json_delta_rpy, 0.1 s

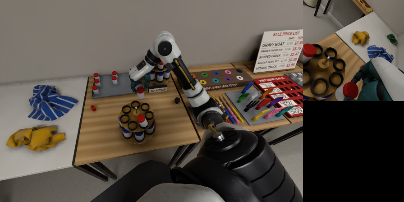R 427 -258 220, 1 -1 -100, 27 96 -1, 17, tips 15 24 124, 15 67 125, 7 45 63, -10 42 56, -22 42 51. Base. Head -37 48. Camera 82 -51 630, 49 -39 -78, -59 -80 3

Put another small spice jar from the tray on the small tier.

{"arm": {"position": {"x": -12.0, "y": 2.0, "z": -4.3}, "rotation": {"roll": 0.0, "pitch": 0.0, "yaw": 1.0}, "grip": 0.02}}
